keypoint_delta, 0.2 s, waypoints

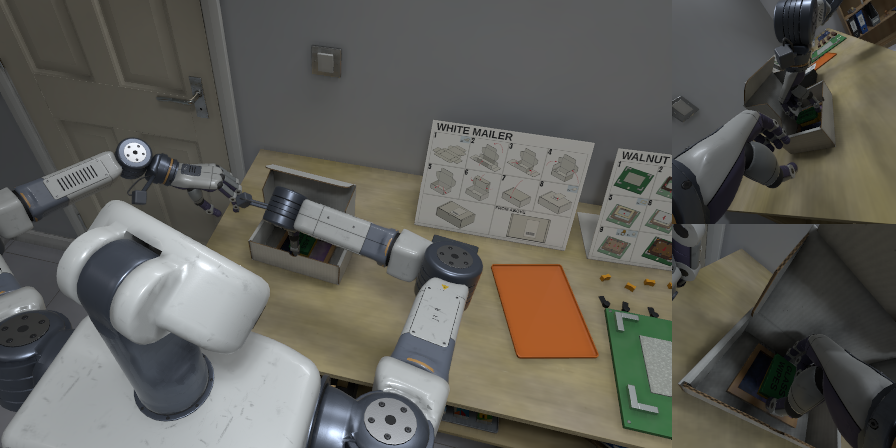R -63 850 763, 0 100 -1, 33 1 94, 42, tips 15 8 124, 15 86 126, 6 45 63, -10 43 56, -22 41 51. L -236 788 795, 38 93 3, -92 38 -8, 30, tips 15 -24 124, 21 -69 126, 4 -70 125, -13 -70 122, -27 -72 109. Base. Camera 894, 1 72 69, 100 -2 0

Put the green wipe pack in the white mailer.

R501506499505500515495500487t501511500i501488500m500500500r500500500l501499501 L500500500503498500495502500t500500500i500500500m500500500r500500500l500500500 B500500500
